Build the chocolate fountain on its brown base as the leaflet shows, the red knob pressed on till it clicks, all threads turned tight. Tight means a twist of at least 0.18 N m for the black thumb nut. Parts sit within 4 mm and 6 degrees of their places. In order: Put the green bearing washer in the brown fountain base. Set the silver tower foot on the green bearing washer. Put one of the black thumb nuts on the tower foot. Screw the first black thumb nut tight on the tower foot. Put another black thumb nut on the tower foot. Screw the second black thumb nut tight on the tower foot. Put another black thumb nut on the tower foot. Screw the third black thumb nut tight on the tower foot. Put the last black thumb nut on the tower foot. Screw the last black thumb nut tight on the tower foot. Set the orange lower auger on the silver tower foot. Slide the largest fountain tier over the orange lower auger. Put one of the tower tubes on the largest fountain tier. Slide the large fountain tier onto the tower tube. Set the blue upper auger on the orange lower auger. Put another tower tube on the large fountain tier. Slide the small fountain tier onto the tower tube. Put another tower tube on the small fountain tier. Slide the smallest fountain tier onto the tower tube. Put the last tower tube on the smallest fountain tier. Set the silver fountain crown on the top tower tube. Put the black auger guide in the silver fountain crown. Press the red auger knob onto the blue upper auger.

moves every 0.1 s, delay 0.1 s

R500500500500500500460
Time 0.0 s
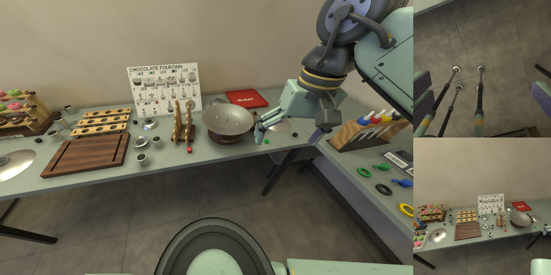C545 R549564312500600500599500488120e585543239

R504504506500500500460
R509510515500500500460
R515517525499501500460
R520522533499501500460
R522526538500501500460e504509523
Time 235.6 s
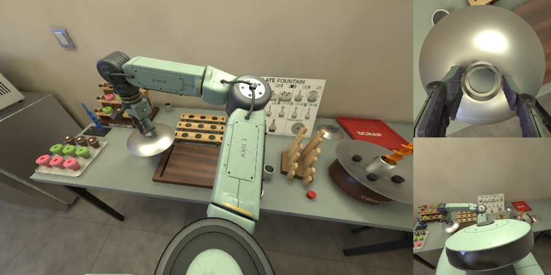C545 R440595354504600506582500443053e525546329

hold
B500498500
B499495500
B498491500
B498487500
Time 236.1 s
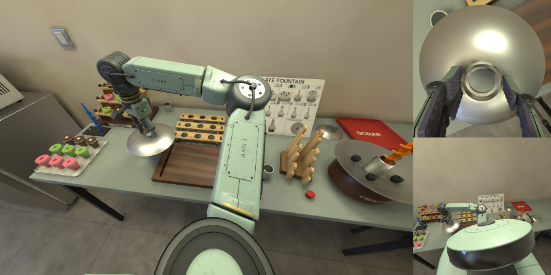C545 R440595354504600506582500443053e524546329

B497483500
B496480500
B496476500
B495473500
B495470500
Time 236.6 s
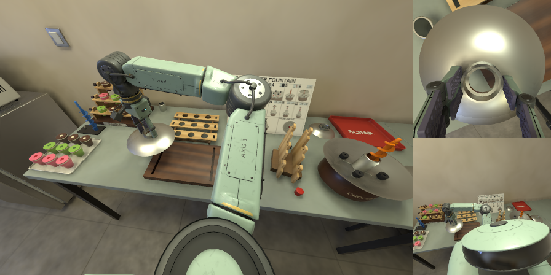C545 R440595354504600506582500443053e525546329

B494468500
B494465500
B493463500
B493461500
B492460500
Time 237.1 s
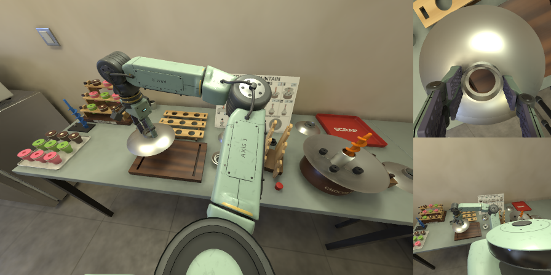C545 R440595354504600506582500443053e523546330

B492458500
B492457499
B492455500
B492455500
B492456500
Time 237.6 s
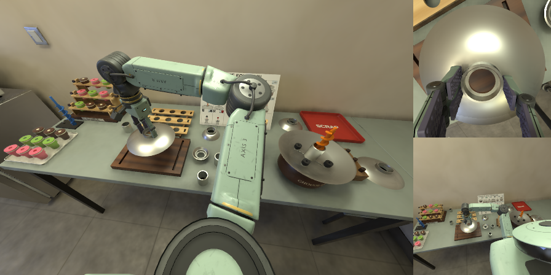C545 R440595354504600506582500443053e525546329

B492457500
B492457500
B492457500
B493459500
B493461500
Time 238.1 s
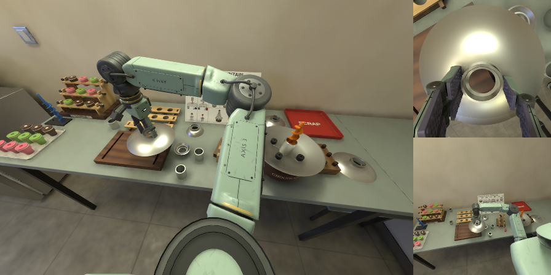C545 R440595354504600506582500443053e525546329

B493463499
B494465499
B494467500
B495470500
B495472500
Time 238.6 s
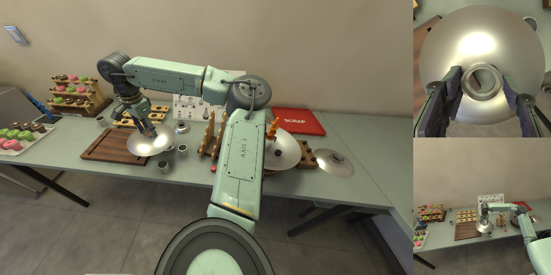C545 R440595354504600506582500443053e523546329

B495476500
B496480500
B497483500
B498486500
B498490500
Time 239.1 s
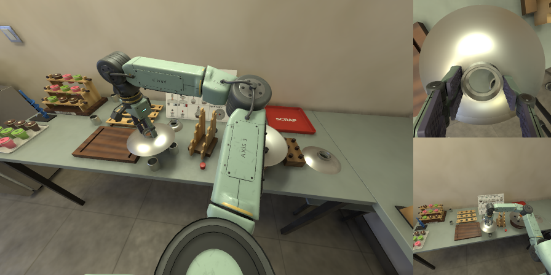C545 R440595354504600506582500443053e525546329

B499494500
hold
hold
hold
hold
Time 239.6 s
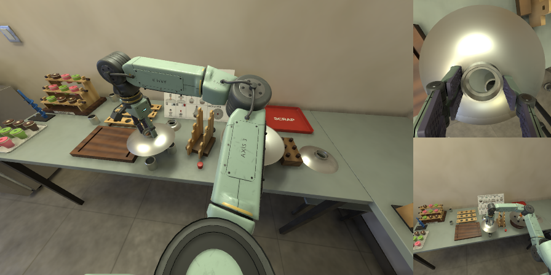C545 R440595354504600506582500443053e525546329

hold
R510492500
R521484499
R533476499
R540471499
R543470499
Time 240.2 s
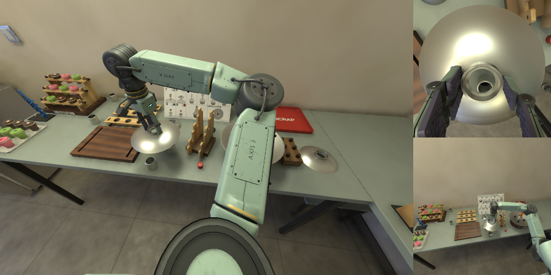C545 R446590354503600506582501443053e532543326

R545469499
R547469499499500500500
R548471499
R549474500499499500500
R550477501
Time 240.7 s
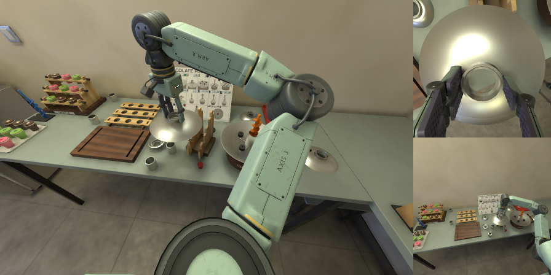C545 R473573354503600505582501443053e549540315

R551481502499499500500
R553483502
R554484501e524491468
R554485500500499499500e522488466
R553484500e519496472
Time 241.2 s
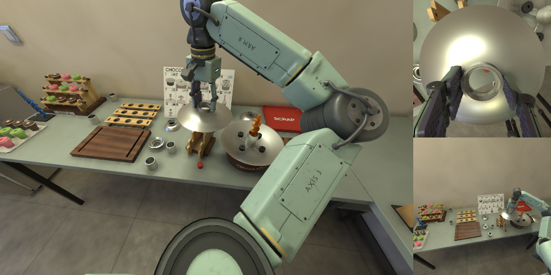C545 R498564355502600504584501445053e564540301

R551486500e516496473
R552488500e513491470
R553490499500500499500e513496474
R553495499e513504479
R549501500501500499500e513506480
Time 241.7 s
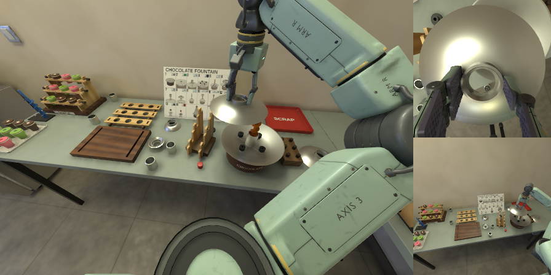C545 R530556355502600505584500446053e573537286

R537511500e510501478
R524520500501500499500e508501481
R511526500e508507488
R503527500
R500525500
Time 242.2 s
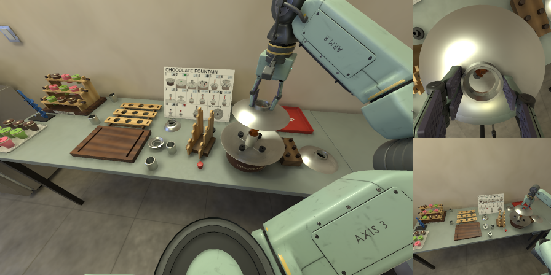C545 R548564355504600506584500446053e579540276

R500520500
R500511499
R499503499
R499499500
hold
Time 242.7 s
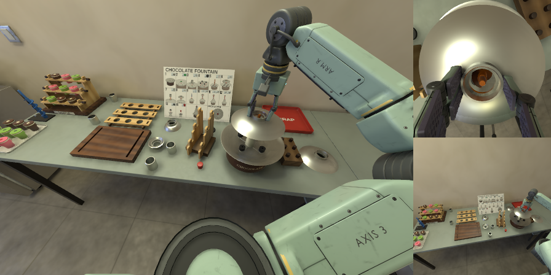C545 R548573355504600506584500446053e581544275

hold
hold
hold
R500498500
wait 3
R501505499
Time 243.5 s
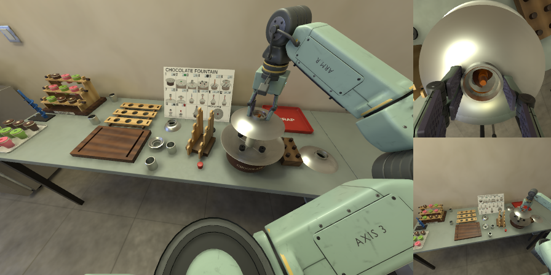C545 R547572355503600506584500446053e581544275

R501510499
R501511500
R500511500
R500511500
R500512499
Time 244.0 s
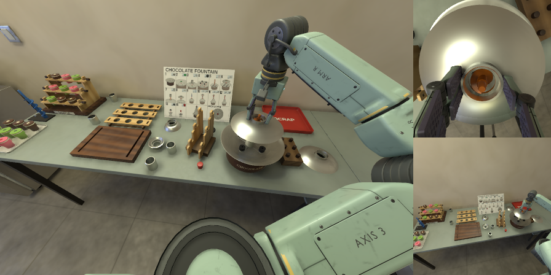C545 R548577355504600506584500446053e583547274

R500515499
R500517500
R500520500
R500521499
R500516499
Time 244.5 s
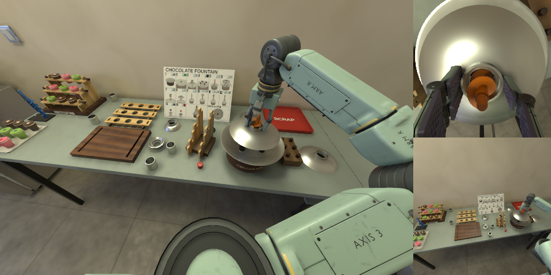C545 R548585355504600506584500446053e585552274

R500510500
R500507500
R500507500
hold
R500500500
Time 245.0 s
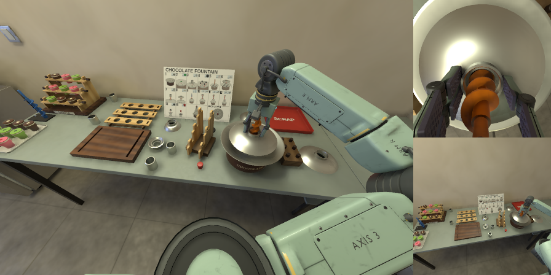C545 R548593354504600506584500446053e586555273

hold
hold
R500501500500500500515
hold
hold
R500500500
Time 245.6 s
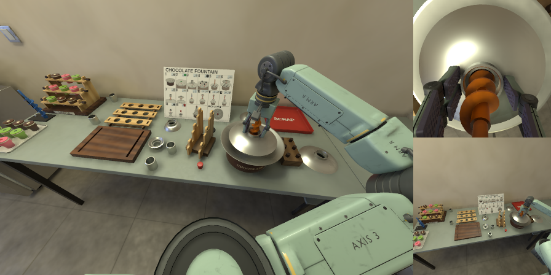C545 R548594355503600506584501446061e586555273

hold
hold
R499494498
R497485496
R493478489500500499500
